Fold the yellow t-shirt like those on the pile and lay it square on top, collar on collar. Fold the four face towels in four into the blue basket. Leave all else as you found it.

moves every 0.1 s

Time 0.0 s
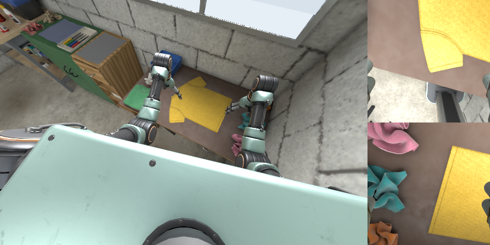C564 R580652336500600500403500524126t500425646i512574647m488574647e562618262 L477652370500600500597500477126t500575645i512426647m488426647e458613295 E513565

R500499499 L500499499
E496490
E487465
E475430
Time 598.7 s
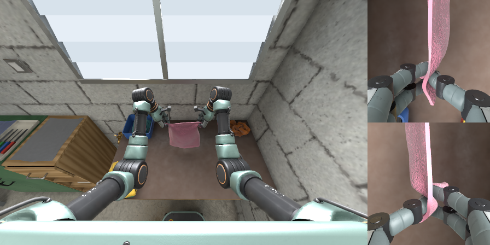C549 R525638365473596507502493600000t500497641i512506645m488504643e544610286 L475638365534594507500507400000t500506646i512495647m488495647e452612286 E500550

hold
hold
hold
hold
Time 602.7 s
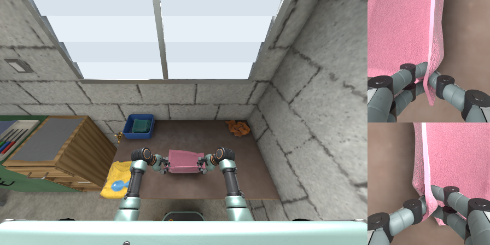C549 R525690321456590507502493600000t500497641i512506645m488504644e550629238 L475689321544590507501507400000t500506646i512495647m488495647e448629237 E500550

hold
R501499499
hold
R501500501500501500500 L500499502500501500500
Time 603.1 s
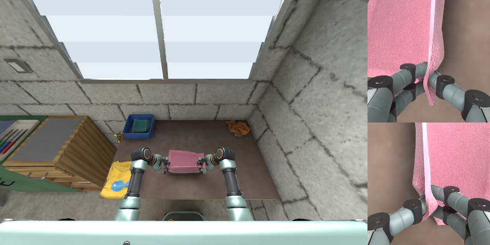C549 R525690320456590507502493600000t500497641i512506645m488504644e550629237 L475689321544590507501507400000t500506646i512495647m488495647e448629237 E500550

R502500508498501499500 L501500510500502500500
R503501514496502497500 L502501517501502500500
R503501516496502497500 L503502520501502500500
R502501515496502497500 L503502519501502500500
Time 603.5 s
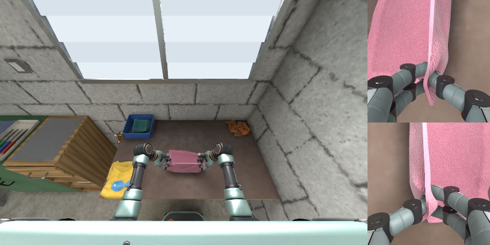C549 R526691326460591503504498600000t500497641i512506645m488504644e550629243 L476690327544590506498508400000t500506646i512495647m488495647e448629243 E500550

R503500513496502497500 L503501517501502500500
R503502513498502497500 L503503516501502501500
R502505512500502498500 L502506516501502502500
R502508512502503498500 L502508516501502502500
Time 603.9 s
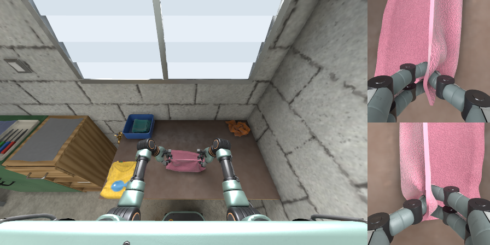C549 R527692332463593502507500600000t500497641i512506645m488504644e550628251 L477692335543590506495509401000t500506646i512495647m488495647e449628252 E500550

R502509512502503498500 L502508516501502502500
R502509512502503499500 L502508517502503502500
R502508512503503499500 L502508517
R502509511503503498500 L502509515501502501500
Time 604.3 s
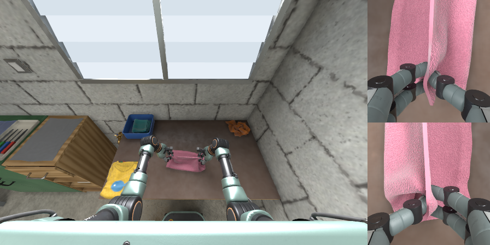C549 R528697337465594507511497599000t500497641i512506645m488504644e550627254 L478696342541591506492510401000t500506646i512495647m488495647e449626259 E500550

R501510510501502498500 L501510513499501502500
R500510511500501498500 L500510513498500503500
R501510512500500497500 L501510513498500503500
R501508509 L501508510
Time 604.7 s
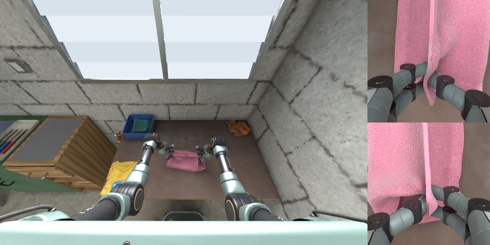C549 R528701342469595507512496599000t500497641i512506645m488504644e550626260 L478701348538592503490507401000t500506646i512495647m488495647e450623269 E500550

R500504504
L499499499500500500500
hold
hold
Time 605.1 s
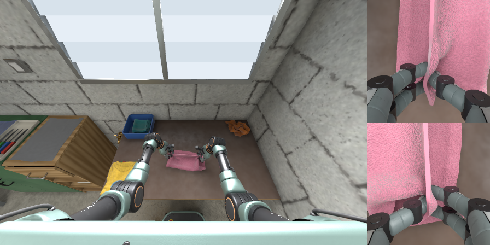C549 R528702342469595507512496599000t500497641i512506645m488504644e550625261 L478701348538593503490507401000t500506646i512495647m488495647e450622271 E500550

hold
L500500500
R500499500 L500500501
hold
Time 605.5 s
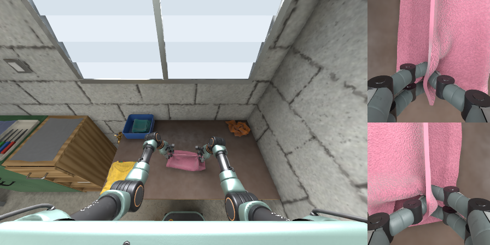C549 R528702342469595507512496599000t500497641i512506645m488504644e550625261 L478702348538593503490507401000t500506646i512495647m488495647e450622271 E500550

hold
hold
R500498500499494499500 L500500499500500501500
R500498501498487498500
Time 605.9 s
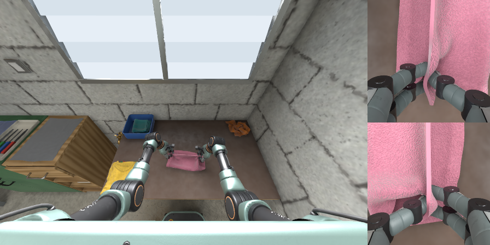C549 R528702343469595505506497600000t500497641i512506645m488504644e550625262 L478702349537593503490507401000t500506646i512495647m488495647e450621272 E500550

R500498502497484498500 L500500500499500501500
R500499502497483498500 L500500500
R500498502497483499500 L500500500499501501500
R500497501497483499500 L500500500
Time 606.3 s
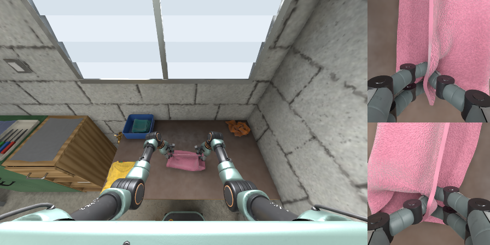C549 R528702343472596492478502598000t500497641i512506645m488505644e550620272 L478702349536593501490505401000t500506646i512495647m488495647e450620273 E500550

R500497500497484498500 L500500500500500501500
R499498501497484498500 L500500499500500501500
R499498501497483498500 L501500499499500501500
R500498501497483498500 L501500500
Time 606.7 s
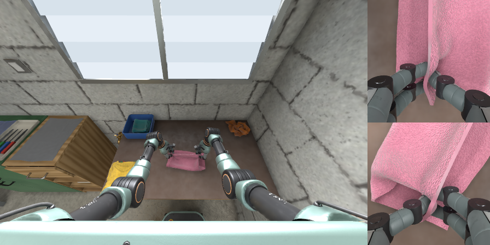C549 R528701344477596483459507591000t500497641i512505645m488505644e549617279 L478703349535594500490504401000t500506646i512495647m488495647e450620274 E500550

R500498501497484498500 L500500500499500501500
R499498502498485498500 L500500500
R499498501499490499500
R500498499 L500499499
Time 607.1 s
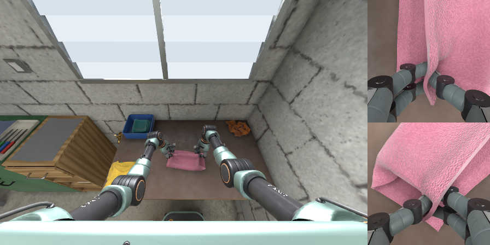C549 R528701345483596477444510582000t500497641i512505644m488505644e548611286 L478703349534594500490503401000t500506646i512495647m488495647e451619275 E500550

hold
R501498497500500500500
hold
hold
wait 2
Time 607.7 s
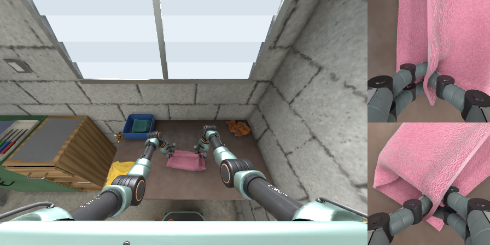C549 R528701344483596476444510582000t500497641i512505644m488505644e548611286 L478703349534594500490504401000t500506646i512495647m488495647e451619275 E500550

hold
hold
R500498498
hold
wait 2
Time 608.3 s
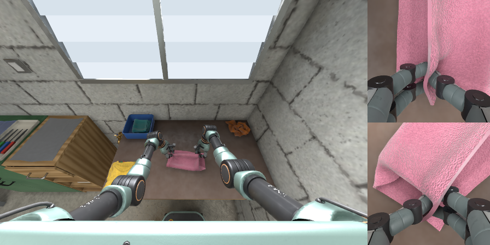C549 R528701344483596476444510582000t500497641i512505644m488505644e548611286 L478703349534594500490504401000t500506646i512495647m488495647e451619275 E500550

R500495498497499500500
R499491496494499500500
R499489496493499500500
R499490495493499500500
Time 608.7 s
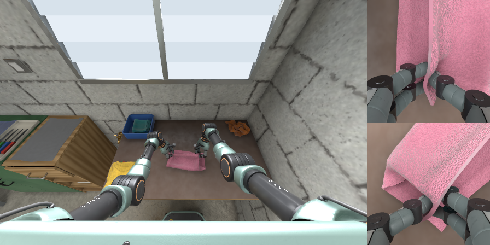C549 R528698344483593469443516580000t500497641i512505644m488505644e548607290 L478703349534594500490504401000t500506646i512495647m488495647e451619275 E500550

R500493496
R500496497498500500500
hold
hold
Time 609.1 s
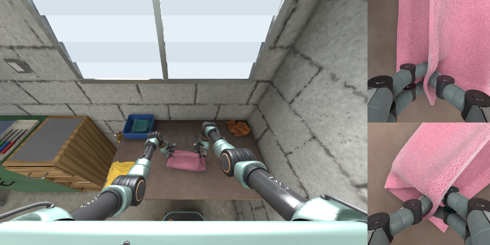C549 R528697343483592466443519580000t500497641i512505644m488505644e548604294 L478703349534594500490504401000t500506646i512495647m488495647e451619275 E500550

hold
hold
R501498496t500521487i500481490
R502498495t500513492i500488493m500489494
R503498495t500497500i500502499m500502500
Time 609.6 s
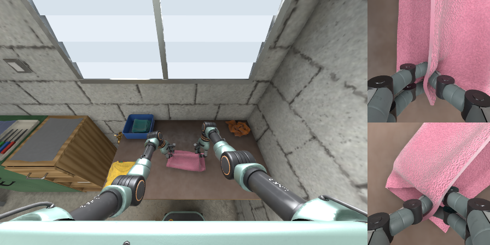C549 R528697342483592466443519580000t500497641i512505645m488505644e548606292 L478703349534594500490504401000t500506646i512495647m488495647e451619275 E500550

R503497496t500485504i500512502m500512503
R502497496t500483505i500514503m500514503
R501498495t500482505i500513502m500513503
Rt500493502i500506501m500506501
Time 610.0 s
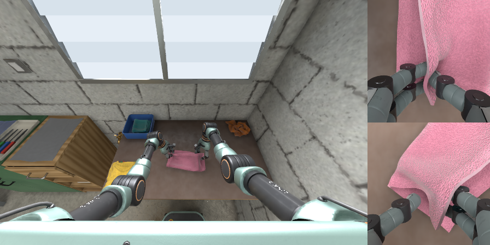C549 R529697341483593466443519580022t500480646i512519647m488518647e548608289 L478703349534594500490504401000t500506646i512495647m488495647e451619275 E500550

Rt500499500i500501500m500501500
hold
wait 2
R500499499t500506500i500494500m500494500
R500499500
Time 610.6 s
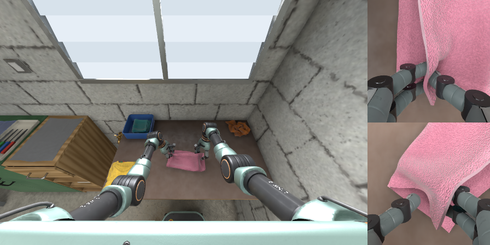C549 R529697341483592466443519580017t500483646i512517647m488516647e548608290 L478703349534594500490504401000t500506646i512495647m488495647e451619275 E500550

Ri500494500
R500499501t500506500i500494500m500494500
Rt500506500i500494500m500494500
R500499501t500506500i500494500m500494500
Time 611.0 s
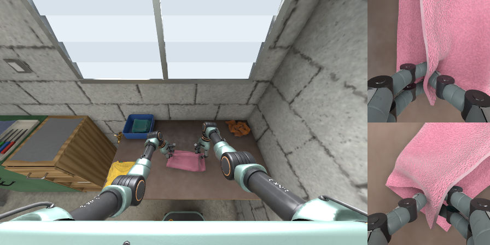C549 R529697342483592466443519580003t500490646i512510647m488510647e548606291 L478703349534594500490504401000t500506646i512495647m488495647e451619275 E500550

Rt500506500i500494500m500494500
R500499501t500506500i500494500m500494500
Rt500507499i500493499m500493499
R500499500t500503499i500494499m500494499
